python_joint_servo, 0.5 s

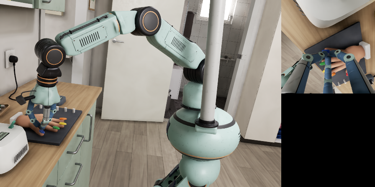R joints -51 52 61 -15 60 97, 435 490 58, 14 -5 -99, 76 -63 14, 6, tips 0 -10 147, 11 6 147, -9 5 147. Torso joints 288. Camera -67 1116 431, 26 -92 -28, -94 -30 14
arm.servo_j([-0.881, 0.907, 1.071, -0.268, 1.051, 1.697])
arm.gripper.move(0.006)
arm.move_thumb(0.000, -0.010, 0.147)
arm.move_index(0.011, 0.006, 0.147)
arm.move_middle(-0.009, 0.005, 0.147)
torso.move(0.288)

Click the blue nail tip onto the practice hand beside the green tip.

arm.servo_j([-0.830, 0.953, 0.988, -0.102, 1.116, 1.276])
arm.gripper.move(0.000)
arm.move_thumb(0.000, -0.003, 0.146)
arm.move_index(0.004, 0.002, 0.146)
arm.move_middle(-0.002, 0.001, 0.145)
